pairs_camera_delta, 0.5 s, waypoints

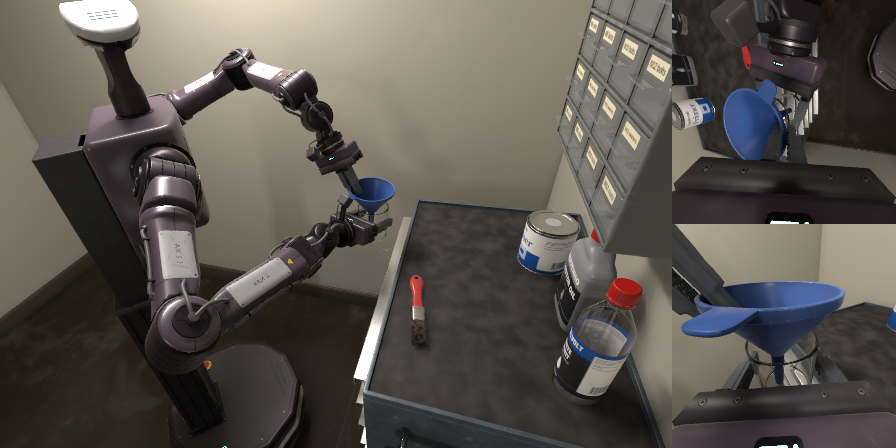R 103 -18 961, 66 -27 70, 75 33 -58, 76. L 50 -86 937, 46 83 32, -74 17 65, 8. Camera 636, -9 -81 -57

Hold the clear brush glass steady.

R: position x=+0 y=+0 z=+0 grip=-10 | L: position x=+1 y=+9 z=+6 grip=-2
